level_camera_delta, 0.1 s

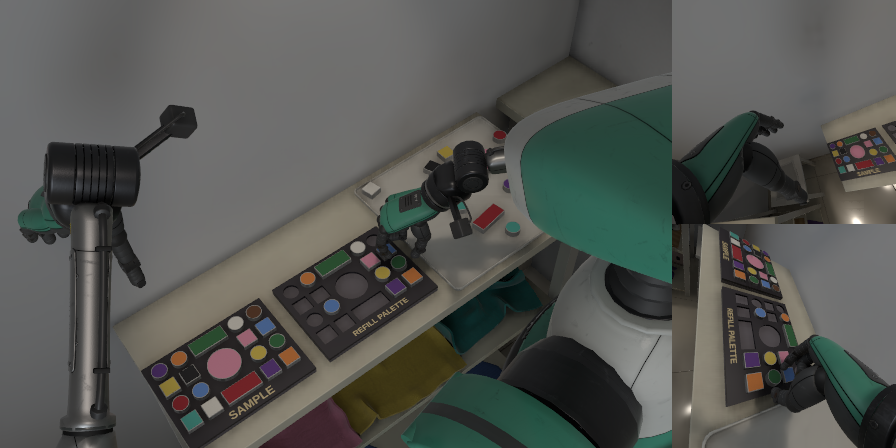R 38 1050 810, -1 100 1, -100 -1 4, 18, tips 14 24 124, 15 69 126, 6 45 64, -10 42 57, -22 41 51. L -295 627 506, 0 100 0, 74 0 -67, 96, tips 15 12 123, 21 -106 124, 4 -106 125, -13 -107 122, -28 -104 102. Base. Camera 1096, -5 77 64, 100 7 0

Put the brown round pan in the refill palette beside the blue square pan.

R521490510500500500502t501498500i500502500m500498508r500499507l501498506 L500500500 B500500500
